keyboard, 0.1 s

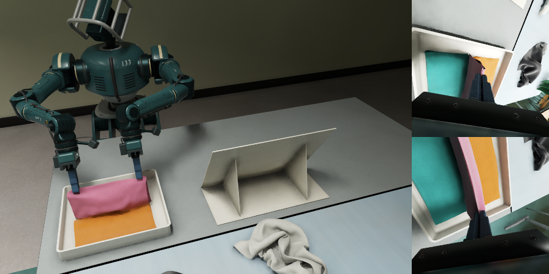R -433 680 800, 12 91 -40, 27 -42 -87, 2. L -240 677 859, 12 91 -41, 27 -43 -86, 2. Base. Camera 807, -1 53 85, 100 2 0

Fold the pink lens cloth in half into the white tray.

R> a1 f4 w5 L> a1 f4 w5 x2
